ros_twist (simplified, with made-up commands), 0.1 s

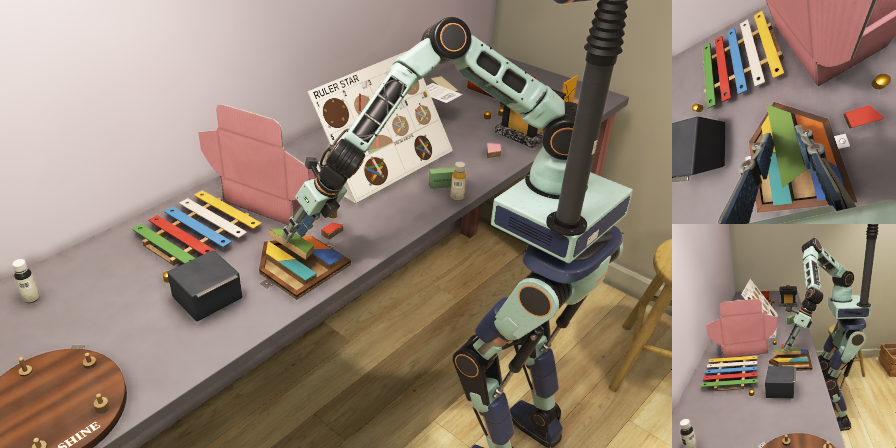R 422 521 87, 47 16 -87, 2 -98 -17, 38. Base. Camera -663 1407 1124, 59 -55 -59, -70 -72 -2

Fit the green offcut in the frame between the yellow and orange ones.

twist: {linear: {x: 0.021, y: 0.001, z: -0.033}, angular: {x: -0.09, y: 0.00, z: 0.00}}
gripper: {position: 0.000}
cmd_vel: {linear: {x: 0.000, y: 0.000}, angular: {z: 0.00}}
